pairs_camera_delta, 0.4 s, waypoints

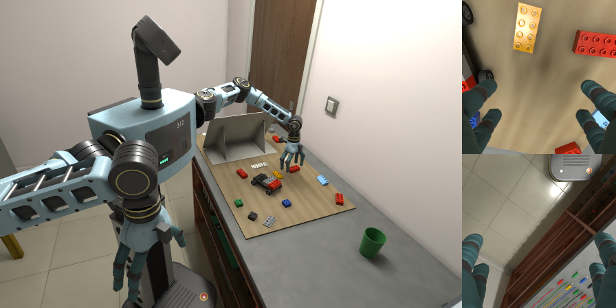R -152 208 501, -4 84 53, 51 -44 74, 112, tips 19 -66 131, 19 66 131, -19 66 131, -19 -66 131. L 308 57 1305, 3 90 43, 80 -28 53, 86, tips 18 51 131, 19 -51 131, -19 -51 131, -19 51 131. Base. Camera 1702, 4 -85 -53

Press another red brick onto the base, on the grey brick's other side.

R: index index_x=+0 index_y=+0 index_z=+0 middle middle_x=+0 middle_y=+0 middle_z=+0 | L: position x=+50 y=-2 z=+79 rotation rx=+0.4 ry=+4.6 rz=+2.2 grip=-1 thumb thumb_x=+0 thumb_y=+0 thumb_z=+0 index index_x=+0 index_y=+0 index_z=+0 middle middle_x=+0 middle_y=+0 middle_z=+0 ring ring_x=+0 ring_y=+0 ring_z=+0 | base forward=+0 left=+0 turn_left=+0.0
